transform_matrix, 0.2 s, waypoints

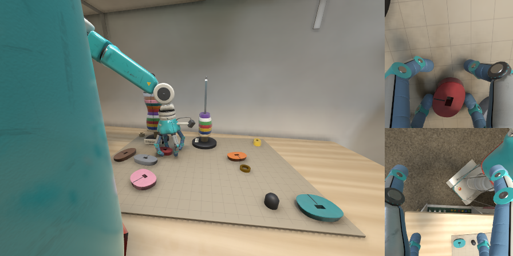R 311 -222 439, -28 -20 -94, -9 98 -19, 126, tips 0 -73 123, 72 0 123, 0 72 123, -72 0 123. L 317 495 21, 4 -5 -100, -1 -100 5, 62, tips 0 35 123, 35 0 123, 0 -40 123, -39 0 123. Base. Head 56 18. Camera 129 77 260, 54 78 -31, 82 -57 0
right matrix: -0.955 -0.092 -0.282 0.311 -0.034 0.978 -0.204 -0.222 0.295 -0.185 -0.937 0.439; gripper: 0.126; thumb: 0.000 -0.073 0.123; index: 0.072 0.000 0.123; middle: 0.000 0.072 0.123; ring: -0.072 0.000 0.123
left matrix: 0.999 -0.010 0.043 0.317 -0.008 -0.999 -0.052 0.495 0.044 0.052 -0.998 0.021; gripper: 0.062; thumb: 0.000 0.035 0.123; index: 0.035 0.000 0.123; middle: 0.000 -0.040 0.123; ring: -0.039 0.000 0.123
base: 0.000 0.000 0.000
head: 0.969 0.318

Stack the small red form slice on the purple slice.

right matrix: -0.955 -0.092 -0.282 0.312 -0.034 0.978 -0.204 -0.222 0.295 -0.185 -0.937 0.439
left matrix: 0.999 -0.010 0.045 0.318 -0.007 -0.998 -0.057 0.495 0.045 0.057 -0.997 0.021; gripper: 0.028; thumb: 0.000 0.021 0.118; index: 0.015 0.000 0.116; middle: 0.000 -0.017 0.117; ring: -0.016 0.000 0.116
head: 0.967 0.320
